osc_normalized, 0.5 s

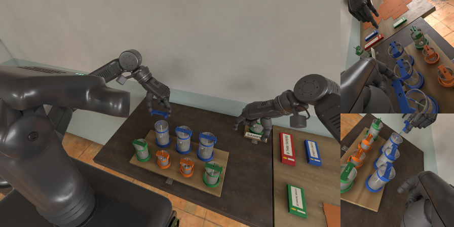R 439 -273 202, 0 -1 -100, 18 98 -1, 52, tips 15 1 124, 15 92 125, 6 44 74, -10 40 66, -21 39 60. L 434 62 200, -9 0 -100, -5 100 1, 43, tips 15 -7 124, 15 -85 125, 6 -44 64, -10 -42 58, -22 -41 52. Base. Camera -5 -198 652, 66 32 -68, 39 -92 -6

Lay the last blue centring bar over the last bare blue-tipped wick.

[0.002, 0.001, 0.003, 0.000, 0.000, 0.000, -0.09, 0.000, 0.000, 0.000, 0.000, 0.000, 0.000, 0.000, 0.000, 0.000, 0.000, 0.000, 0.000, 0.000, 0.000, 0.000, -0.015, -0.008, -0.016, -0.004, 0.002, -0.057, 0.41, 0.000, 0.000, 0.000, 0.000, 0.000, 0.000, 0.000, 0.000, 0.000, 0.000, 0.000, 0.000, 0.000, 0.000, 0.000, 0.000, 0.000, 0.000]
